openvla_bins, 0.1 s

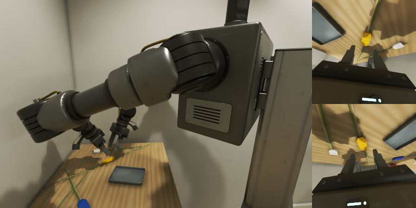R -230 229 821, -36 93 -10, 70 19 -69, 52. L -264 236 787, 32 78 53, -70 -18 69, 52. Base. Camera 500, 2 -97 -24

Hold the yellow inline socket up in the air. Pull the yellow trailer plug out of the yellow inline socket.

126 134 129 128 126 128 122 129 135 131 128 128 128 121 128 128 128
